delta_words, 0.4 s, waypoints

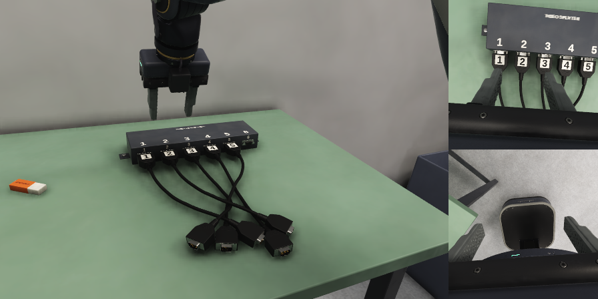R 614 124 427, 0 100 0, 92 0 -40, 110. L -93 212 597, -13 93 35, 93 0 36, 57. Camera 346, 2 44 90, 100 -5 0

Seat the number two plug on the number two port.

R near 1 tipaway 0 L right 11 up 6 near 29 tipaway 0 open 3
